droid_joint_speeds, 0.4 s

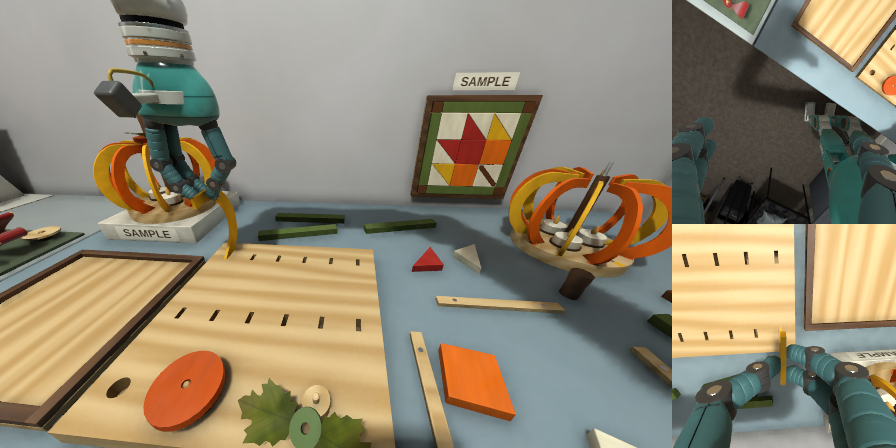R joints 97 26 -74 67 86 -86 0, 549 2 126, 8 0 -100, 49 87 4, 2, tips 0 -11 146, 12 9 147, -12 8 148. L joints 107 110 -71 124 -61 101 -49, 299 371 317, 0 0 -100, 0 -100 0, 126, tips 0 75 145, 12 -74 147, -12 -74 147. Torso joints 476. Base. Head -25 29. Camera 190 -39 235, 79 -37 -48, -43 -90 0

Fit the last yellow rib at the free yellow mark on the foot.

[0.05, 0.02, 0.03, 0.01, 0.03, -0.05, 0.00, 1.00, 0.000, 0.034, -0.019, 0.000, -0.020, -0.012, 0.000, -0.025, -0.014, 0.00, 0.00, 0.00, 0.00, 0.00, 0.00, 0.00, 0.00, 0.000, 0.000, 0.000, 0.000, 0.000, 0.000, 0.000, 0.000, 0.000, 0.000, 0.000, 0.000, 0.000, 0.00, 0.00]
